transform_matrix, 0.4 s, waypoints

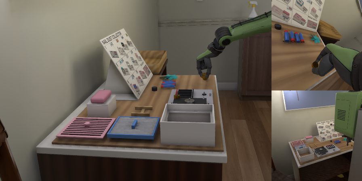R 391 -478 833, -1 0 -100, 56 -83 0, 10, tips 15 29 124, 15 64 125, 7 44 64, -10 42 57. Base. Camera 681 1015 1238, 3 -95 -30, -100 -1 -6
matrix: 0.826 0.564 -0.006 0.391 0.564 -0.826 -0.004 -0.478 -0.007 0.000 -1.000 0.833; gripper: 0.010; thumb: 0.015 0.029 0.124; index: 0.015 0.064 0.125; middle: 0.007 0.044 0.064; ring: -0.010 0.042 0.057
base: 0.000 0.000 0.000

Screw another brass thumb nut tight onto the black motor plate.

matrix: 0.575 0.815 -0.064 0.466 0.818 -0.574 0.035 -0.337 -0.008 -0.073 -0.997 0.874; gripper: 0.000; thumb: 0.016 0.036 0.122; index: 0.017 0.056 0.123; middle: 0.007 0.045 0.064; ring: -0.010 0.041 0.057
